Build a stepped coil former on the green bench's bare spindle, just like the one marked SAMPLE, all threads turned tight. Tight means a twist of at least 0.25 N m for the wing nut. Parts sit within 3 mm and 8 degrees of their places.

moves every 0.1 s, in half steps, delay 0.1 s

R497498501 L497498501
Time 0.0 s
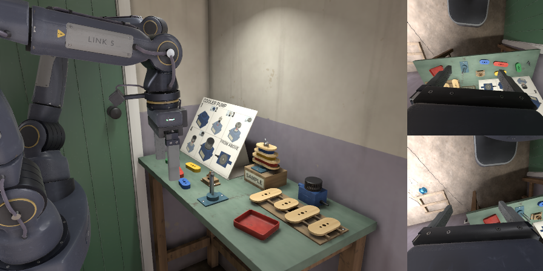C517 R479565395500600500466500594110e412491356 L463550489500600500466500594110e386491502

B504499500
B516498500
B532497500
R506502501 B545495499
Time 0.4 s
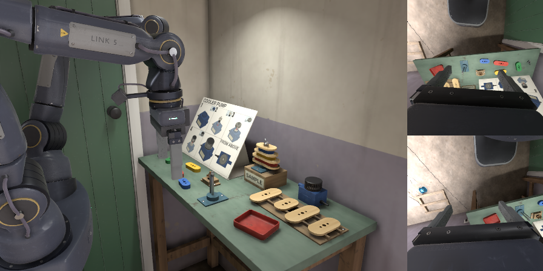C517 R481564396500600500466500594110e415491357 L466549490500600500466500594110e388491503

B555494499
B560493499
B560493500
L500500500 B553493500
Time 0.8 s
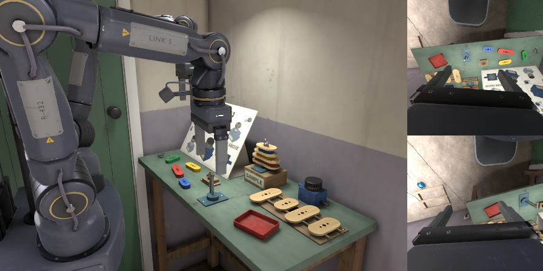C517 R505565401500600500466500594110e435491362 L489550496500600500466500594110e409491508

B544495500
B530497500
B515499500
L493498500
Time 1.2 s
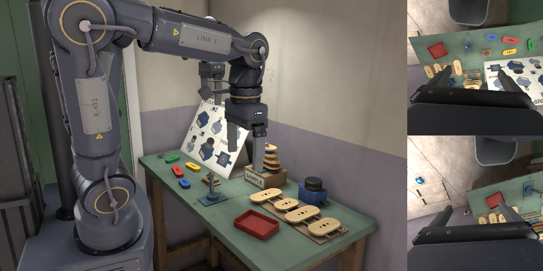C517 R521565405499600500466500594110e453491366 L506550499500600500466500594110e427491512

hold
hold
hold
hold
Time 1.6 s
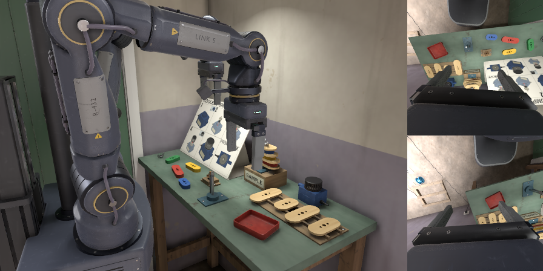C517 R520565405500600500466500594110e454491366 L505550499500600500466500594110e427491512

hold
hold
R506516525502498497460 L487520513500514500460
R517536550501496494460 L475546529500530500460
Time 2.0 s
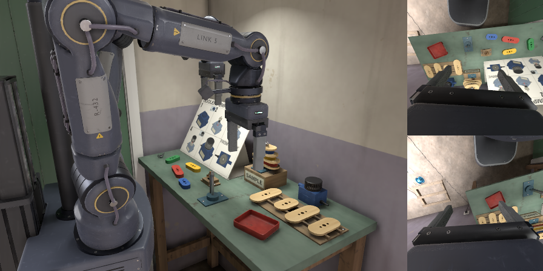C517 R521565405500600500466500594110e454491366 L505550499500600500467500594110e428491512

R525554578503494490460 L461572549500544500460
R532564594504494489460 L453588558500556500460
R534570602505494487500 L450594563500560500460
R533572604505494487500 L450596563500562500471
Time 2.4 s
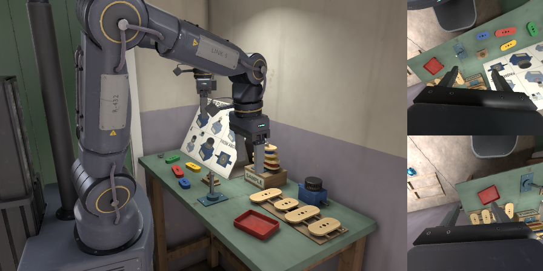C517 R527577421506600502463500593067e464491373 L497566509500600500500500600071e422491516

R535572605507492485500 L449596562500564500500
R537574606507492485500 L449596562500564500500
R538574604508492486500 L449596562500564500500
R537574606507492488500 L450598563501564498500
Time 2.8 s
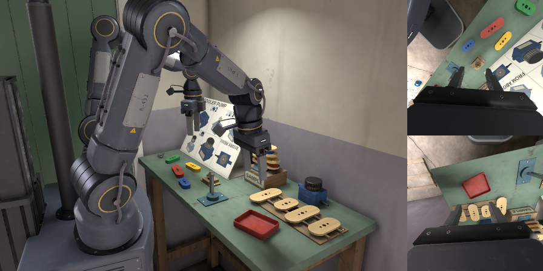C517 R534592443515599506458501591063e479494387 L488586522500600500543500590050e418492519

R536572603507494488500 L451596562501562498500
R536572603507494485500 L450596561500562500500
R537572602508492486500 L450596561500562500500
R535572601508492486500 L453594558500560500500
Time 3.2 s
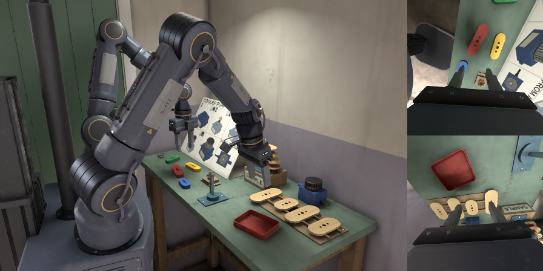C517 R542608464523597511453500589063e491501405 L478606535500600499578501563050e420494523

R533572590507494488500 L458588550501554498500
R527564575506494490500 L466576540503542499500
R516548547 L479556523503526499500
R508538521 L489540510500512500500
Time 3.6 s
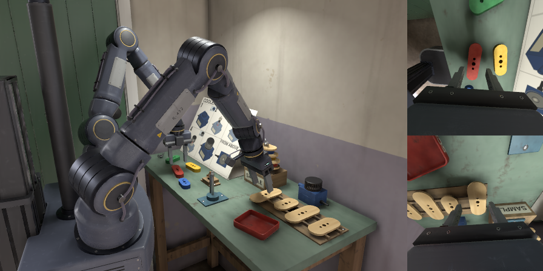C517 R548622482528594517449500586063e498512423 L470624546500600500594500533050e426500532

R502524504501500498500 L497522501500504500500
R500514500 L498512499
R499506497501500498500
R499502497 L499500497
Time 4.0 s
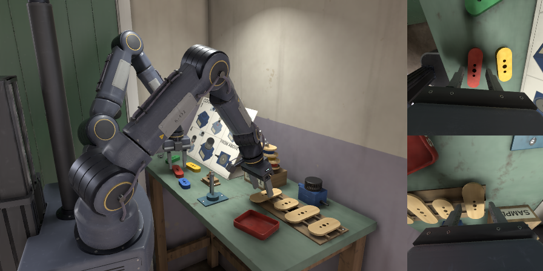C517 R549627483529594517449500586063e500516427 L469629546500600500596500530050e430503535

hold
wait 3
R499496497
R498496496 L498496496
hold
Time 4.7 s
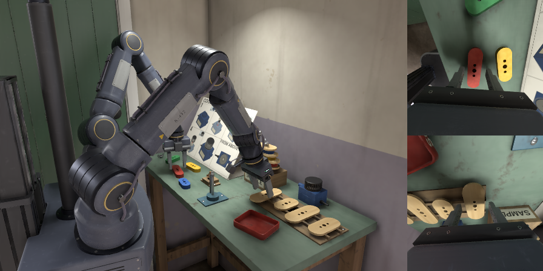C517 R549627483530594517449500586063e499516428 L469629546500600500595500530050e430503535

hold
hold
R498510496
R497520493
R497522493
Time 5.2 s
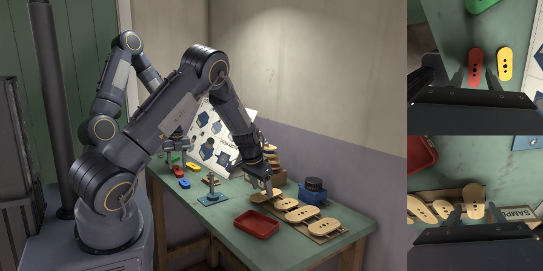C517 R549627483530594517449500586063e499516428 L469629546500600500595500530050e430503535

R499516497
R498508499
hold
hold
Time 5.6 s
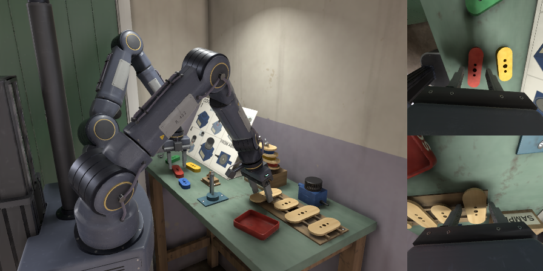C517 R548631483530594517449500586064e500518429 L469629546500600500595500530050e430503535

R499502497500500500460
R499502497500500500460
R498502499502500501460
hold
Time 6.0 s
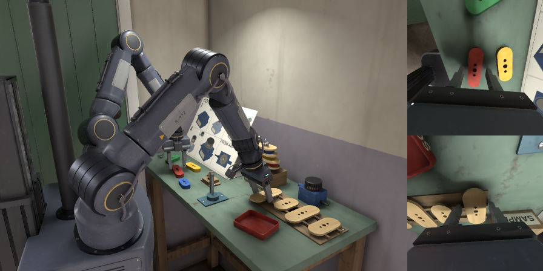C517 R548631482530594517449501586063e500518430 L469629546500600500595500530050e430503535

R499502497502500501460
R502502492502500501460
R504502489502500501490
R504502489500500500490
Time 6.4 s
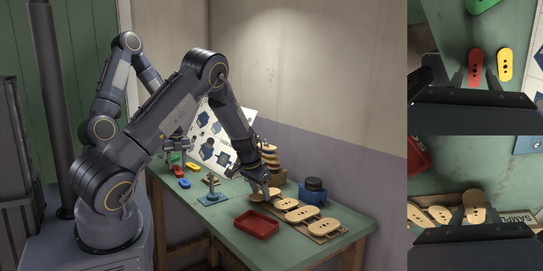C517 R548631483530594517449500586050e500518430 L469629546500600500595500530050e430503535

R500502496500500500490
hold
hold
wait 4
R499474497
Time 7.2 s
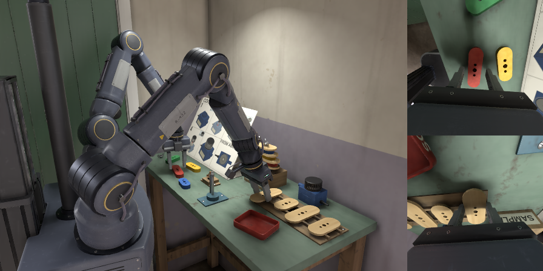C517 R548631482530594517449500586050e500518429 L469629546500600500595500530050e430503535

R499442497
R498404499
R495386497500498500500
R486382489500484500500
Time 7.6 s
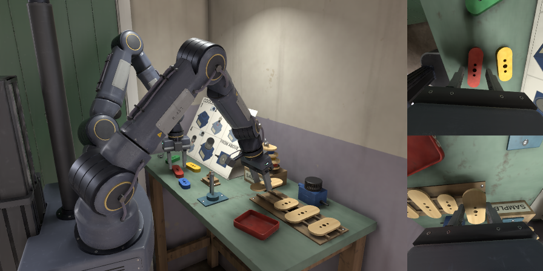C517 R548618482530594517449500586050e498512425 L469629546500600500595500530050e430503535

R471398475499468502500
R453430465500450500500
R443468463500440500500
R437490469500432500500
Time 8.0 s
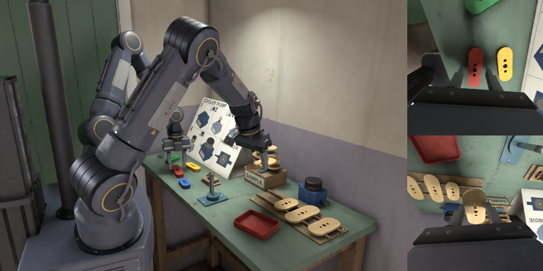C517 R541600478525594524429500571050e493503409 L469629546500600500595500530050e430503535

R436498475499430502500
R434502486499430502500
R433502495500430500500
R432502504500430500500
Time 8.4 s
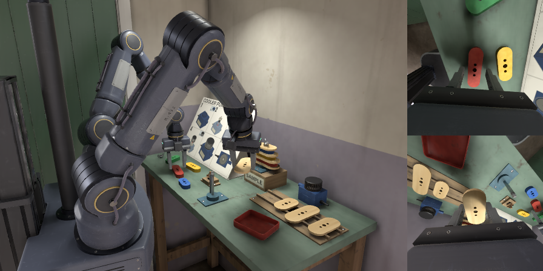C517 R528599474510594532404500528050e494502395 L469629546500600500595500530050e430503535

R434500512502432501500
R433502523501430503500
R433506530500430500500
R443510533500440500500
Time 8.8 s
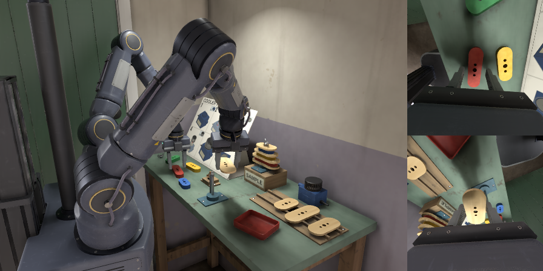C517 R515600477493594534402500479050e499506391 L469629546500600500595500530050e430503535

R451514531500450500500
R469520521500470500500
R485524510500486500500
R495522501e516518505
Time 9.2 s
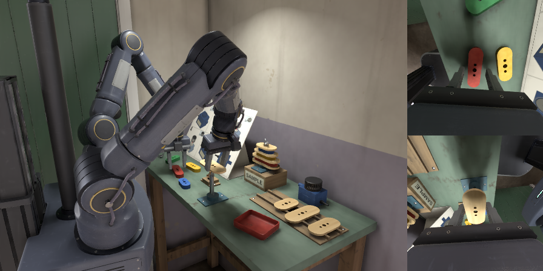C517 R506604483483594529413500451050e505511397 L469629546500600500595500530050e430503535

R498514499503498499500e512512500
R499506497e505506499
R499500497500500500500
hold
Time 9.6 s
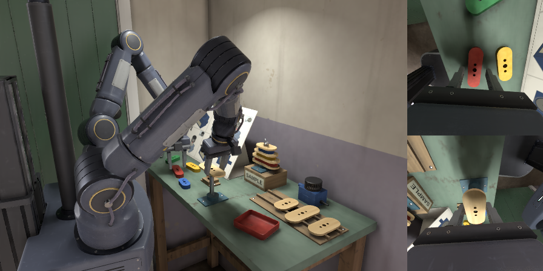C517 R506606483483594530414500450050e507514397 L469629546500600500595500530050e430503535

hold
R498504499
R498508499
R499514497
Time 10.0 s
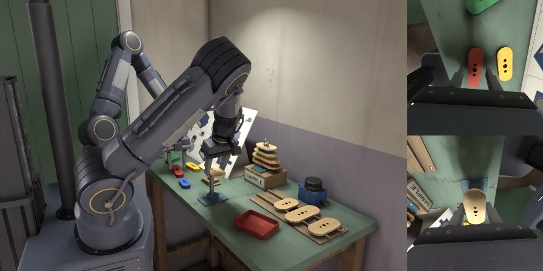C517 R506607483483594530413500450050e507514398 L469629546500600500595500530050e430503535

R499514497
R499514497
hold
hold
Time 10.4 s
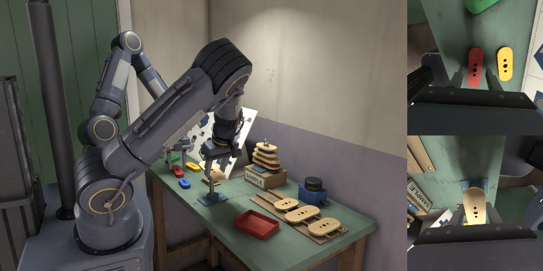C517 R506608483482594530413500450050e508514398 L469629546500600500595500530050e430503535

hold
hold
hold
hold
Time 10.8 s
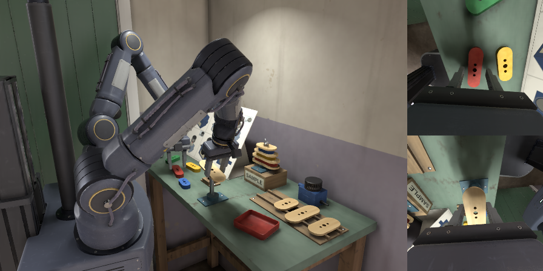C517 R506608483482594530413500450050e508515398 L469629546500600500595500530050e430503535

hold
R499504497
hold
R498504496
hold
R497506498
hold
R496504500
R497504501
R499506502
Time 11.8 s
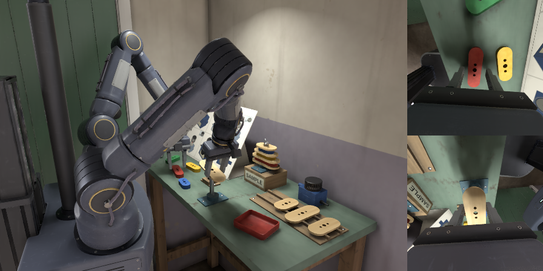C517 R506608483483594530413500450050e508514398 L469629546500600500595500530050e430503535

hold
R500504500
R502504501
R503504499
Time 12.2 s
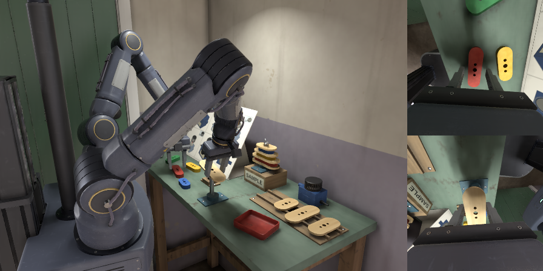C517 R506608483482594530413499450050e508515398 L469629546500600500595500530050e430503535

R502504497
R499504495
hold
R498500499
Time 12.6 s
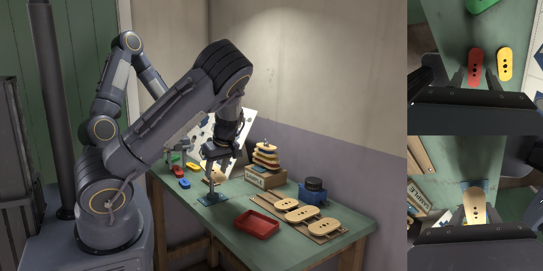C517 R507609483482594530413499450050e508515398 L469629546500600500595500530050e430503535

R500502500
R500504500498500499500
R498506499499500497500
R498506499499500497500
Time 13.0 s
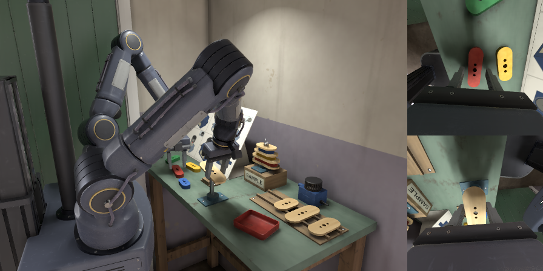C517 R507610483483594529413499450050e508515399 L469629546500600500595500530050e430503535

R499506497498500499500
R499506497
R499506497498500499500
R499508497
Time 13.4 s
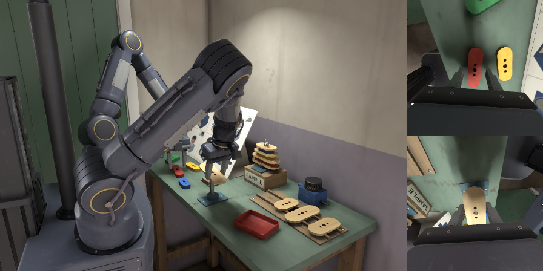C517 R507611483484595528414500450050e508515400 L469629546500600500595500530050e430503535

R499510497498500499500
R500508496
R500508496497500498500
R500506496
hold
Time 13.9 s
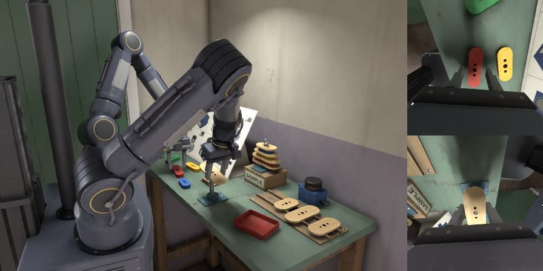C517 R507611483484595528414500449050e508515400 L469629546500600500595500530050e430503535

R499498497500500500500
hold
hold
hold
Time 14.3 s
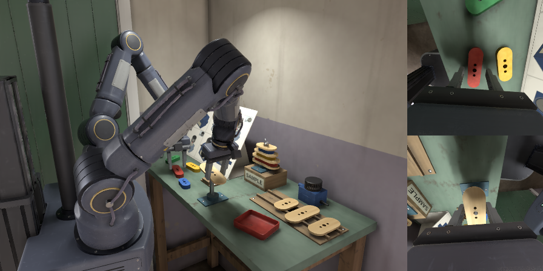C517 R507611483484595527414500449050e508515400 L469629546500600500595500530050e430503535

hold
R498510499503500502500
R498526499507500504500
R498548499
R498564499
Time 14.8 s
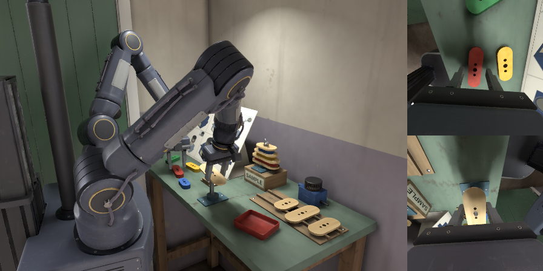C517 R507613483483594530414500449050e509516399 L469629546500600500595500530050e430503535

R498568499
R499570497
R499562497
R500548496
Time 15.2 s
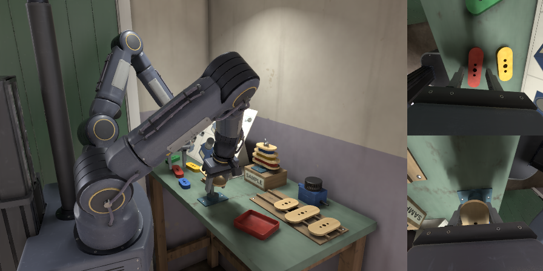C517 R507624483482594530414500449050e513521403 L469629546500600500595500530050e430503535

R499530497
R499524495500502500514
hold
R498514496499500502500
